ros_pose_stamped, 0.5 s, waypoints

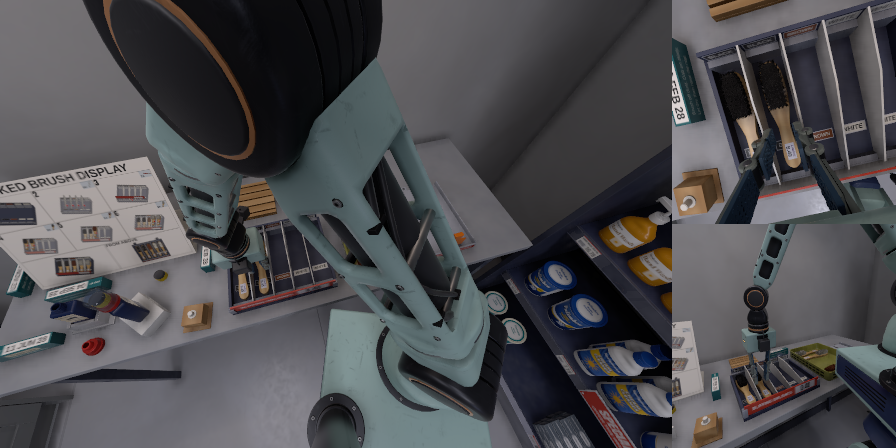R 219 385 71, 14 5 -99, 38 -93 0, 28. Base. Camera -11 143 695, 53 6 -85, 11 -99 0
pose: {position: {x: 0.2191, y: 0.3850, z: 0.0707}, orientation: {x: -0.979, y: -0.192, z: -0.074, w: 0.013}}
gripper: {position: 0.0284}
base: {forward: 0.0000, left: 0.0000, turn_left: 0.000}

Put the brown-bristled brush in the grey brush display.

pose: {position: {x: 0.2526, y: 0.3473, z: 0.1210}, orientation: {x: -0.956, y: -0.282, z: -0.083, w: 0.025}}
base: {forward: 0.0000, left: 0.0001, turn_left: 0.000}
